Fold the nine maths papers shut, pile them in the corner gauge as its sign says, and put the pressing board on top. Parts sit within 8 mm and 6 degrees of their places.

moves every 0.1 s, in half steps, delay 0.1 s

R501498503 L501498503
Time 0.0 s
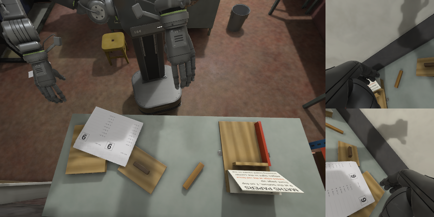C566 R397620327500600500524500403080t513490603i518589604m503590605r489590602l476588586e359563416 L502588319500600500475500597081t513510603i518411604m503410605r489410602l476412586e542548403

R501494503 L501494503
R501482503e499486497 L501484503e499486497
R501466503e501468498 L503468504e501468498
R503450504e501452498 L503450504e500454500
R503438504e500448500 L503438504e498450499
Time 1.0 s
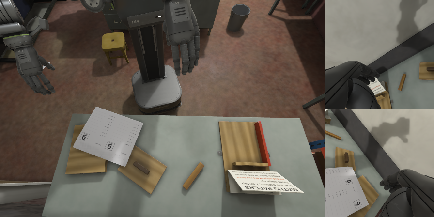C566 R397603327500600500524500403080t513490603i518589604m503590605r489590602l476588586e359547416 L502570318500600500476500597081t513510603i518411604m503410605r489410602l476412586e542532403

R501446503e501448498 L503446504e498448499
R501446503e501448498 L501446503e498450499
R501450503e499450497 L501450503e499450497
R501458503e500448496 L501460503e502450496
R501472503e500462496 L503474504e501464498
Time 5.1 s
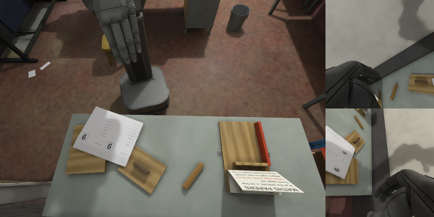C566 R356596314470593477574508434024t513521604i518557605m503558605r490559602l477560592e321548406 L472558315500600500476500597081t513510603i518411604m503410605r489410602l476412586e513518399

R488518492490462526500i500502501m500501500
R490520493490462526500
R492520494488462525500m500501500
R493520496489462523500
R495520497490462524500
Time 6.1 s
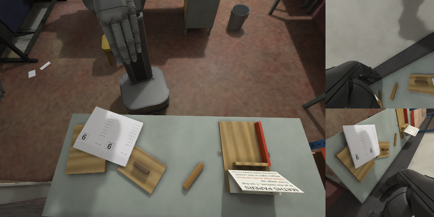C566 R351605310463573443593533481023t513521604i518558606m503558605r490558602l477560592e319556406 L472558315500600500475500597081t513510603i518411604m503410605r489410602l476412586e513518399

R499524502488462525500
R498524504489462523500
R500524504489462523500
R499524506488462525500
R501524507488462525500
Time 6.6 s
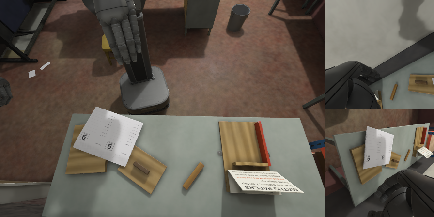C566 R351611309470560426587549504023t513521604i518558606m503558605r490558602l477560592e318557406 L472558315500600500475500597081t513510603i518411604m503410605r489410602l476412586e513518399

R505524509488462525500
R511524510489464523500
R514524513489464523500
R517522515487464522500
R519522516486462524500
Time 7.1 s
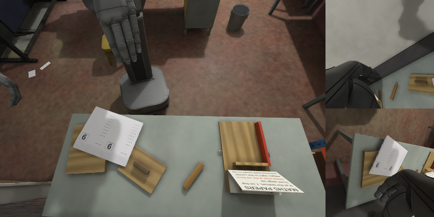C566 R353616310482548414573565522023t513521604i518558606m503558605r490558602l477560592e318557407 L472558315500600500475500597081t513510603i518411604m503410605r489410602l476412586e513518399

R521522517486462524500
R523522518486462524500
R524524519487462522500
R529524519485462522500
R529524519485462522500
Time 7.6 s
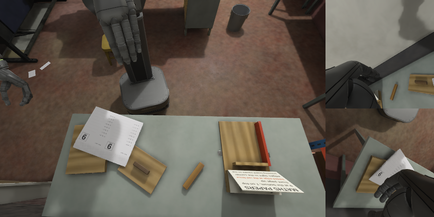C566 R358621313501537407552579532023t513521604i518558606m503558605r490558602l477560592e318557408 L472558315500600500475500597081t513510603i518411604m503410605r489410602l476412586e513518399

R531524519485462522500
R530524521485462522500
R534526521484462523500
R534528521484462523500
R536530522485462522500
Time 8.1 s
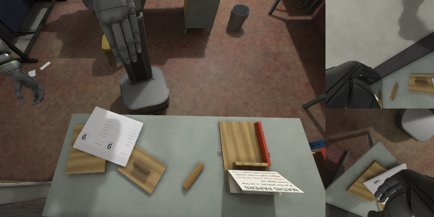C566 R365627317522528407527590534023t513521604i518558606m503558605r490558602l477560592e318558406 L472558315500600500475500597081t513510603i518411604m503410605r489410602l476412586e513518399

R536530522485462522500
R538532523485462522500
R538534523484462523500
R540538524485464522500
R541542525485462522500
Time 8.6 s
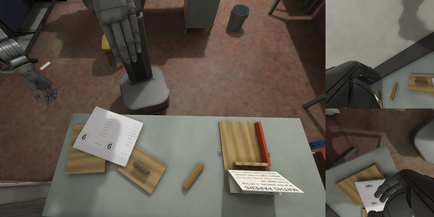C566 R374634321544523413502596527023t513521604i518558606m503558605r490558602l477560592e318562404 L472558315500600500475500597081t513510603i518411604m503410605r489410602l476412586e513518399

R544548524485462522500
R546556525485462522500
R548570525485464522500
R549586526485466522500
R545600522488472516500
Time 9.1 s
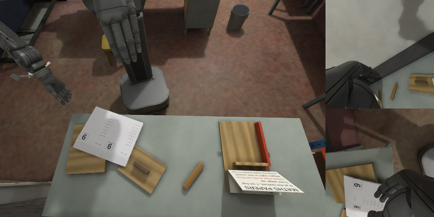C566 R384647327564523426481597514023t513521604i518558606m503558605r490558602l477560592e318574398 L472558315500600500476500597081t513510603i518411604m503410605r489410602l476412586e513518399

R538608514492480512500
R526604502
R517592493
R512572490
R509552491
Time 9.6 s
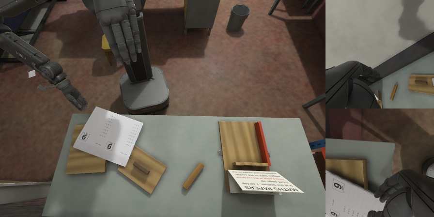C566 R391669328570524433473596506023t513521604i518558606m503558605r490558602l477560592e321592392 L472558315500600500476500597081t513510603i518411604m503410605r489410602l476412586e513518399

R504528495
hold
hold
hold
hold
hold
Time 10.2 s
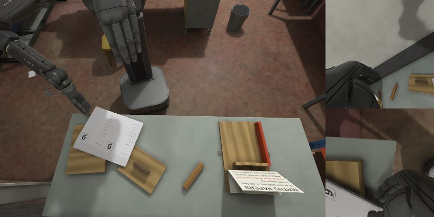C566 R391674326570524433473596507023t513521604i518558606m503558605r490558602l477560592e322595391 L472558315500600500475500597081t513510603i518411604m503410605r489410602l476412586e513518399

hold
R501496503
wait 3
R504510502
R504520502
R504526502
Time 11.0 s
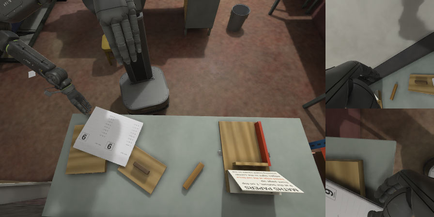C566 R391675326570524433473596506023t513521604i518558606m503558605r490558602l477560592e323596391 L472558315500600500475500597081t513510603i518411604m503410605r489410602l476412586e513518399

R504522500
R510514494
R518508486
R529504476
R537504469
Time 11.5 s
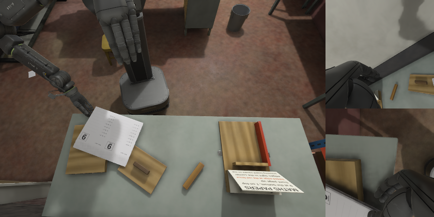C566 R393679325570524433473596506023t513521604i518558606m503558605r490558602l477560592e325601389 L472558315500600500476500597081t513510603i518411604m503410605r489410602l476412586e513518399

R536502471
R529500476t500503500i500496500m500497500r500497500l500497500
R518498486495500496500t500505500i500494500m500495500r500495500l500495500
R507496495493500492500t500505500i500493500m500495500r500495500l500495500
R502494501490500488500t500504500i500493500m500495500r500495500l500495500
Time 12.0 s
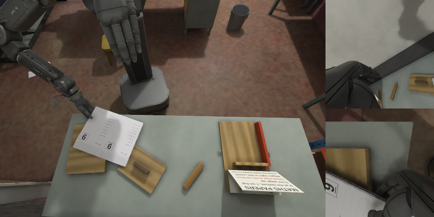C566 R399679319570522433474597505016t513525604i518553606m503554605r490554602l477556592e328605386 L472558315500600500475500597081t513510603i518411604m503410605r489410602l476412586e513518399

R501492503488498488500t500504500i500493499m500495500r500495500l500495500
R501492503490498488500t500504500i500493499m500495500r500494500l500495500
R502494505491498491500t500504500i500498499m500495500r500494500l500495500
R503494504493498492500t500499500m500495500r500494500l500495500
R503494504492500494500t500499500m500495500r500495500l500495500
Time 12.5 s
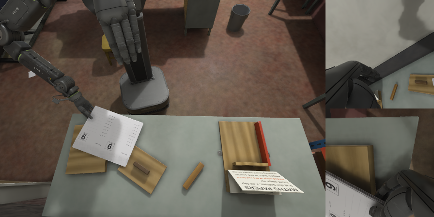C566 R400678319572512432482598498006t513529605i518547606m503547606r489546603l477549592e327607390 L472558315500600500475500597081t513510603i518411604m503410605r489410602l476412586e513518399

R502492501493500492500t500506498i500497499m500499499r500499499l500495500
R502490501490500488500t501516495i499493498m500499498r500498499
R500482500487498485500t503525490i499489496m500497497r500497499
R499474502484498479500t503527487i499486494m501494496r501496498
R499466502484500474500t503526488m501493497r501495498
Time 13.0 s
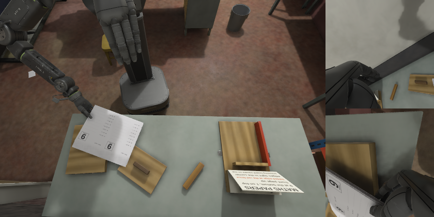C566 R400675319574501432491599491003t513531604i517546605m503546605r489544603l477543592e327611395 L472558315500600500476500597081t513510603i518411604m503410605r489410602l476412586e513518399

R498462504482500473500t502525488i499485493
R498464504484500474500r500497499
R496470503485500480500m500494497
R497480501489500486500i502485493
hold
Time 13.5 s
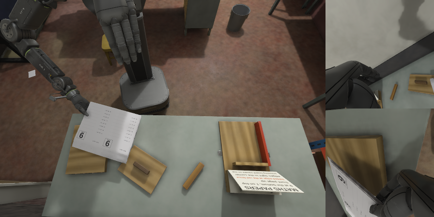C566 R399668319572480434508598480002t514531604i514546605m504545605r489542602l477543592e327617406 L472558315500600500475500597081t513510603i518411604m503410605r489410602l476412586e513518399

Rt501525488i502484493
R501498503m500495498
Ri500485493
Ri499485494
Ri498486494r501497499
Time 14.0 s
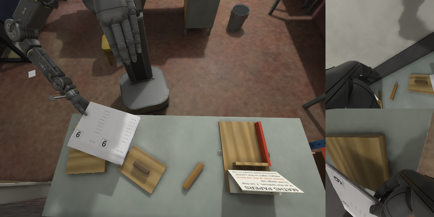C566 R399667319572478434510597478002t514531604i519546605m504545605r489543602l477543592e328618407 L472558315500600500476500597081t513510603i518411604m503410605r489410602l476412586e513518399

R507498504500500500500
R524498505501500503500i494490496
R547498508499498506500i496488495
R575500510499496506500i497487494
R599502512499494506500i498485493
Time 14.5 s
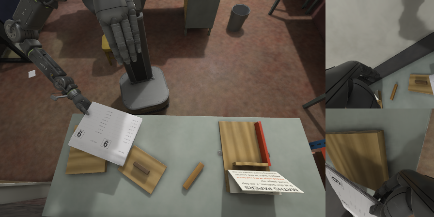C566 R404667320572480434508597479002t514530604i519546606m503545605r489544603l477543592e329619404 L472558315500600500475500597081t513510603i518411604m503410605r489410602l476412586e513518399

R616502517498492504500
R625502517499492502500r501496498
R631502519500490500500i493489495m500496498
R633502518500490500500
R633504518500490500500t501528487i495488494
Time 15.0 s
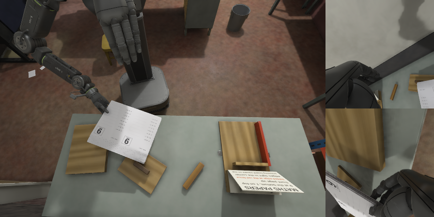C566 R430668322576481438507597479003t513530604i519545605m503545605r490544603l477543592e340629393 L472558315500600500475500597081t513510603i518411604m503410605r489410602l476412586e513518399

R633504518500490500500t502526488i499485493
R633504518500490500500t501526488r500497499e591548464
R633502518500490500500
R633502518500490500500r500499499
R633502518500492500500
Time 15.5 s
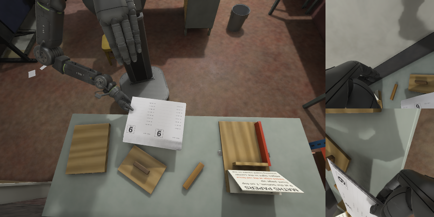C566 R459669326580481444509597479002t513531604i514546605m503545605r490542602l477543592e360639385 L472558315500600500475500597081t513510603i518411604m503410605r489410602l476412586e513518399

R630504517500492500500
R624504516500492500500i503484492
R608502515500492500500
R591502513500494500500e582512491
R571500510500494500500e564508496
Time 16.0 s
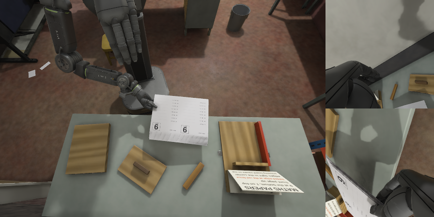C566 R486670329584481449510597480002t513531604i514546605m503545605r490542601l477543592e382643381 L473558315500600500475500597081t513510603i518411604m503410605r489410602l476412586e513518399

R551500509e547504499
R528498507
R512500503t501525488i503483492r500499500
hold
hold
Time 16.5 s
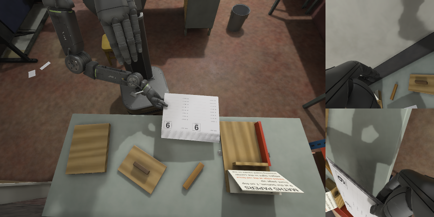C566 R495671330585481450510597480002t512531604i515546605m503545605r490543602l477543592e388644381 L473558315500600500475500597081t513510603i518411604m503410605r489410602l476412586e513518399

hold
hold
hold
R497498501
hold
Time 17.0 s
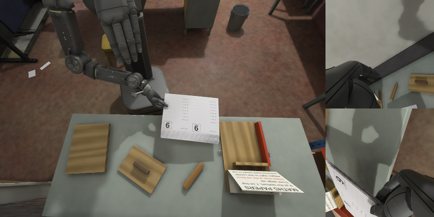C566 R495671330585481450510597480002t512531604i515546605m503545605r489543602l477543592e388644381 L473558315500600500475500597081t513510603i518411604m503410605r489410602l476412586e513518399

hold
hold
R502502505497504501500
R504508511496510503500
R505526513496514503500
R506542514496514503500
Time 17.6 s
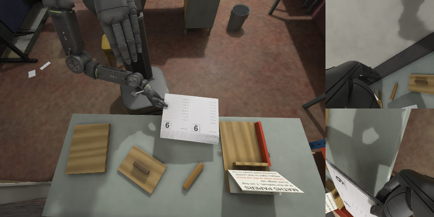C566 R495672331583482448508597479002t512531604i515546605m503545605r489543602l477543592e390646384 L473558315500600500475500597081t513510603i518411604m503410605r489410602l476412586e513518399

R504560511496510503500
R501566507t500525489
R500560504
R498546504502500501500
R499530502509500504500
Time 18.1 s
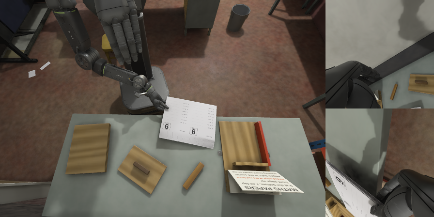C566 R496685332581482444505597477002t512531604i515546605m503545605r489543602l477543592e396649392 L473558315500600500475500597081t513510603i518411604m503410605r489410602l476412586e513518399

R499518502516500508500t501525488
R500508500522498506500
R500502500526498506500t500519492i501485494m500497499r500499500
R500500500525498512500t500506498i501495498m500499499r500499500
R497502501523500520500t500499500i501501500m500500499r500500499l500501500
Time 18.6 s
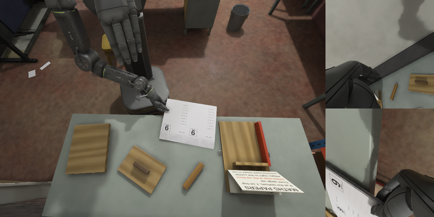C566 R496688332582493442501600490002t511531604i514546605m503546605r489544603l477543592e395646384 L473558315500600500476500597081t513510603i518411604m503410605r489410602l476412586e513518399

R499500502517500520500t501499500i501502500m500501500r500500499l500502500
R499502502512500517500t501499500i500502500m500502500r500501499l500502500
Rt501499500i500503500m500503500r500502500l500502500
R498502504504500506500t501495500i500506500m500506500r500507500l500505500
R489500508503500504500t501493499i501507500m500508500r501509499l500511500
